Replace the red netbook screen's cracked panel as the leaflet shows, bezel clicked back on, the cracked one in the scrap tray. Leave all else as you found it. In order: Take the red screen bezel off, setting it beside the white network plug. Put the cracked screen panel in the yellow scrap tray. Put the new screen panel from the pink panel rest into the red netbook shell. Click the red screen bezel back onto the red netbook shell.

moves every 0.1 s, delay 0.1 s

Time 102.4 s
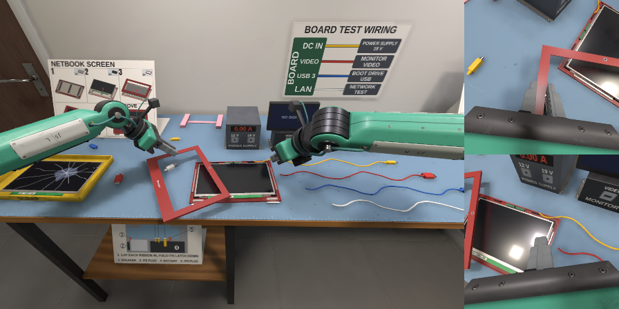C538 R527599364467578553586501552000e628543295 L449606383554578531549500413017e357564297 E500538

L513499487500482499500e498491498
L512499487500482500500e500489500
L512499487500482500500
L512499487500482500500
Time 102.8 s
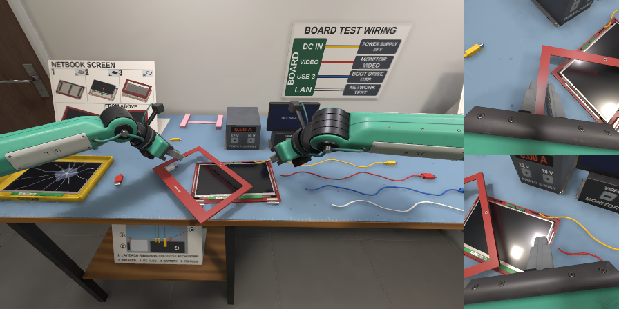C538 R527600364467578553586501552000e628543295 L454606378544578544570500429017e356560297 E500538

L512498487500483500500
L512499487500482500500
L512500487500482500500
L511499487500482500500e514496514
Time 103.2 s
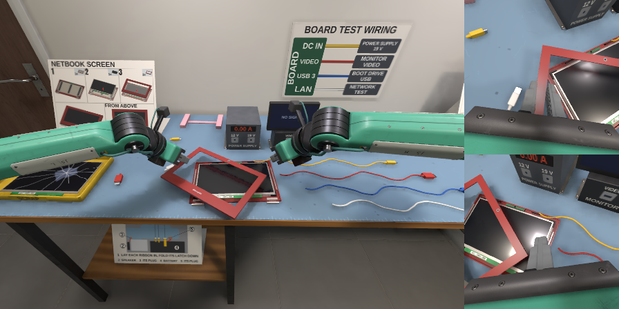C538 R527599364467578553586501552000e628543295 L459606373532578554586501449017e359559300 E500538

L511499487500482500500e515495515
L511499487500482500500
L511499486500482500500
L510498486500482499500
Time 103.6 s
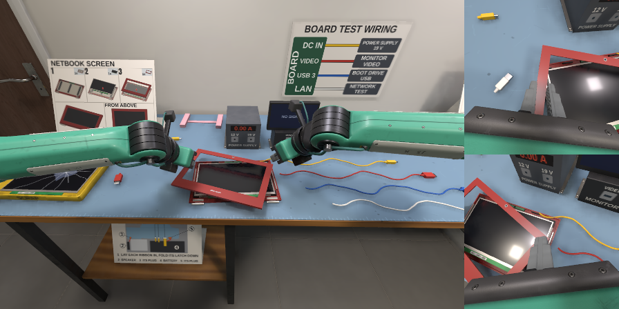C538 R527599364467578553586501552000e628542295 L463605368516578561596501473017e366557306 E500538

L510499486500482499500
L510500487500483500500
L508504489500487501500
L506508492500491500500
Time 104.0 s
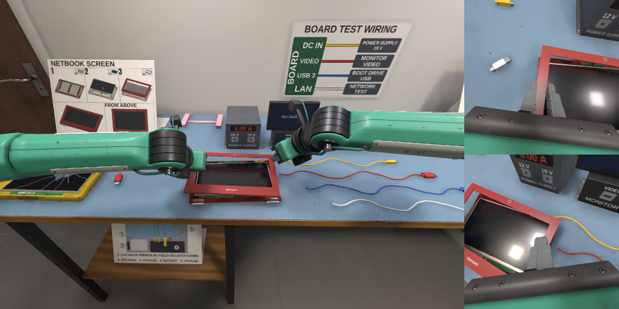C538 R527599364467578553586501552000e628542295 L467606363502578563600500497017e374558313 E500538

L503513495500495500500e510505507
L500514498500498500500e504504503
L499510499
hold
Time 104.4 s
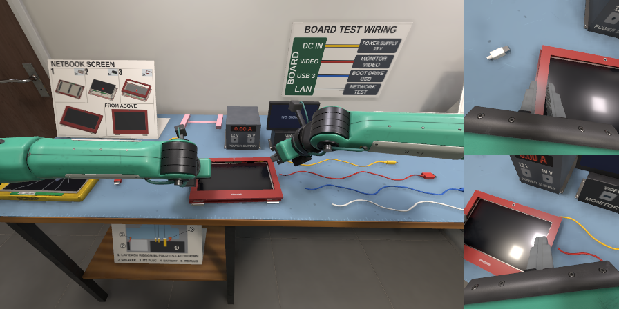C538 R527599364467578553586501552000e628542295 L468611362499578563600500501017e377559315 E500538

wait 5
R499499499
hold
hold
hold
R500514499 L499500499500499499500
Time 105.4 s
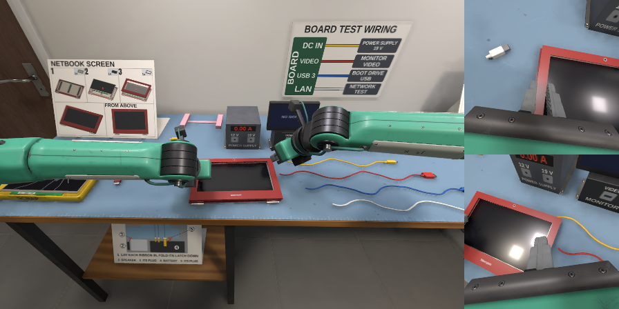C538 R527599364467578553586501552000e628542295 L468611362499578563600500501017e377560314 E500538

R500529499501500500500 L497501500499499499500
R500533499 L498503500
R499525499e498511505 L499503500
R499517498 L500504498
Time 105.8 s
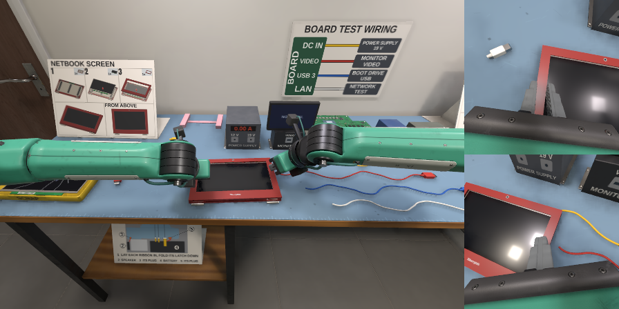C538 R527611364467578553586501552000e628548296 L467613362499578562600500502017e376560314 E500538

R500512499 L499505498
R500510499 L500507498
R500509499 L500510499
R500508499
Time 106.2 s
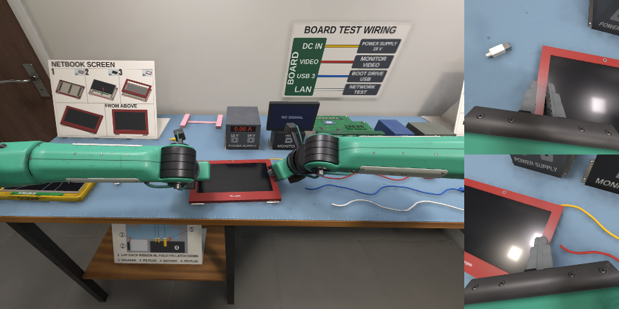C538 R527615365467577554586500552000e628551298 L467614363499577564600499502017e376562315 E500538

R500507500 L500509499
R500499499 L500506499
R500490499 L500502499
R500478499 L500499499
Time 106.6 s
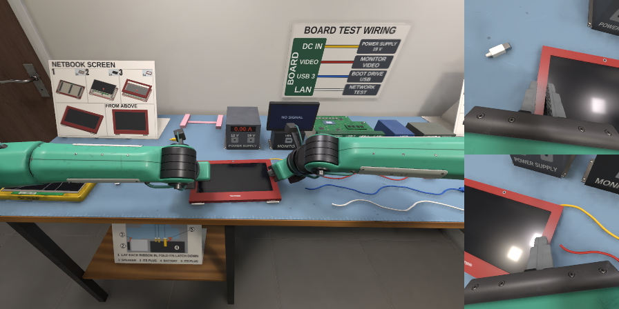C538 R527613364467578554586500552000e628550297 L467613362499578563600500502017e376561314 E500538

R500469499e498481497 L500497499
R500466498 L500495499
R499468498 L500493499
R499479498
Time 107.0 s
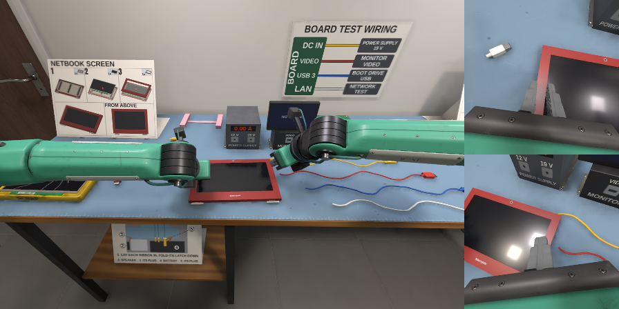C538 R527601364467578553586501552000e628543295 L467612362498579562600500502017e377560314 E500538

hold
hold
hold
R500499499 L500501499
L500504499500500499519
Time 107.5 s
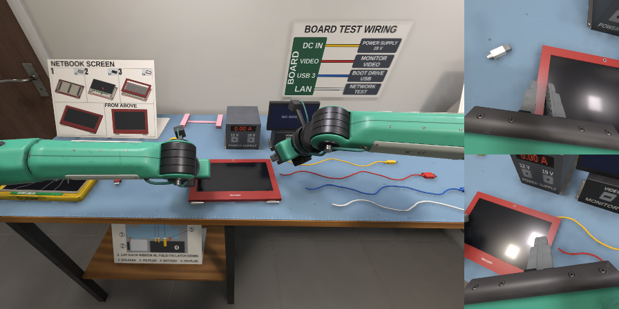C538 R527599364467578553586500552000e628542294 L467612362499578562600500502017e376560314 E500538

hold
hold
hold
L499498498
R500499498 L499489498
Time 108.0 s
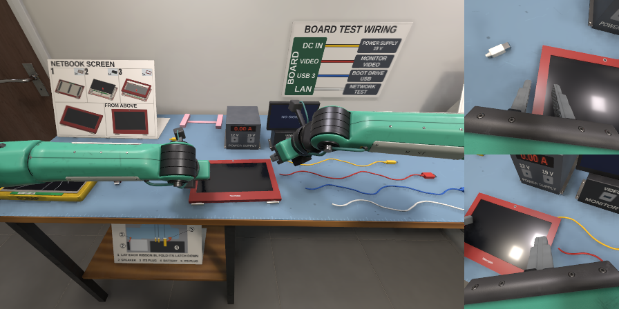C538 R527599364467578553586500552000e628542294 L467613362499579562600499502036e376561314 E500538

R501498496500500500540 L499480496500500500524
R504494489500500500540 L496474490
R507491481500500500540 L492471482e490483492
R510488474500500500535 L489469474e487481489
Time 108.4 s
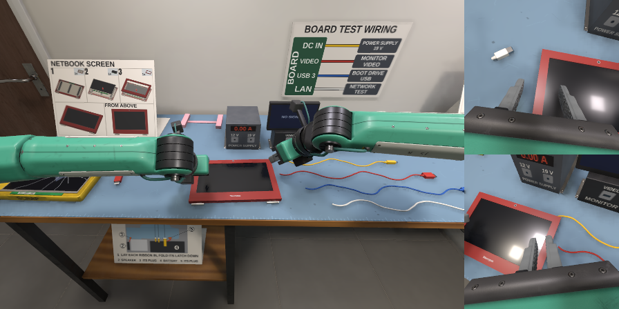C538 R528598361467578553586501552036e630542291 L466605359499579562600499502060e374556312 E500538

R511486470 L487469470
R512485469 L486469470
R512487471 L487471472
R507492482 L492482482
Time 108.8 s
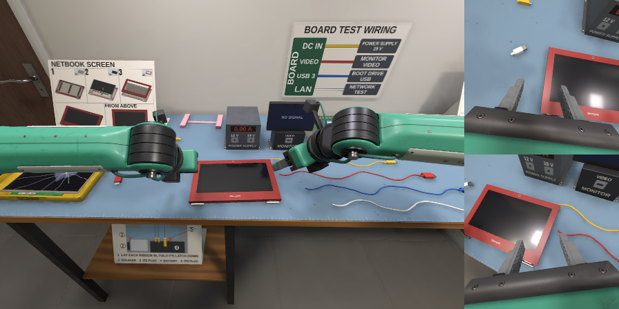C538 R533592348467578553586501552060e637541283 L460591347499578562600499502060e368550307 E500538

R502497493
L499500499
hold
hold
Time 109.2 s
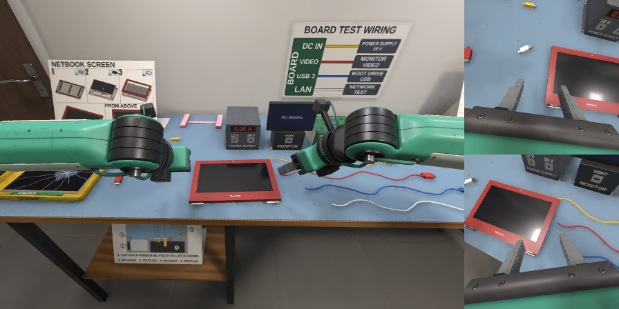C538 R534591347467578553586501552060e638541282 L459590345499579562600499502060e367549306 E500538

hold
L500499499
hold
hold
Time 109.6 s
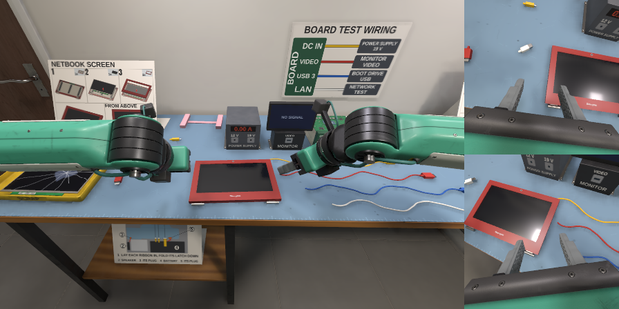C538 R534591347467578553586501552060e638541282 L459589345499579562600499502060e367549306 E500538

R500499499
hold
hold
hold
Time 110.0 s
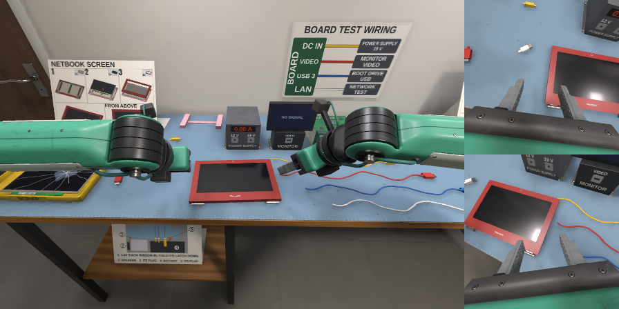C538 R534591347467578553586501552060e638541282 L459589345499579562600500502060e367549306 E500538

hold
hold
hold
hold
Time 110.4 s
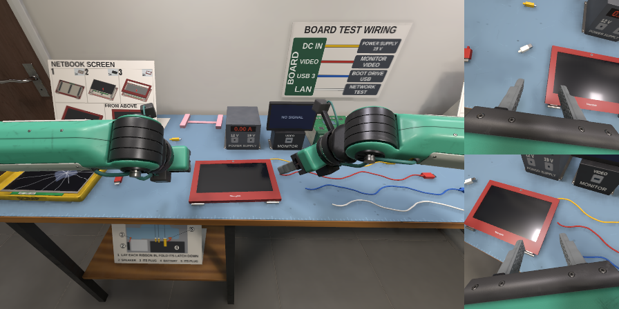C538 R534591347467578553586501552060e638541282 L459589345499579562600500502060e367549306 E500538

done
